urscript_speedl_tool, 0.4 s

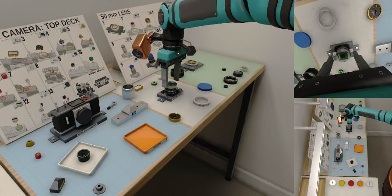R 84 360 762, 0 100 -1, -64 0 -77, 63. Camera 419, 0 49 87, 100 1 0

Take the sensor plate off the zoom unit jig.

speedl(in_tool([0.000, 0.001, 0.010, 0.00, 0.00, 0.00]), a=5)
rq_move(109)
